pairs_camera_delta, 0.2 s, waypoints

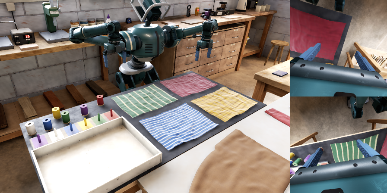R -175 -198 1270, -2 87 50, 81 -28 52, 110. L 399 -271 1491, -2 87 50, 81 -28 52, 110. Base. Camera 651, 2 -87 -50

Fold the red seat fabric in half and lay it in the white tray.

R: position x=+0 y=+0 z=+0 | L: position x=-1 y=+4 z=-5 rotation rx=-0.1 ry=+4.8 rz=+2.7
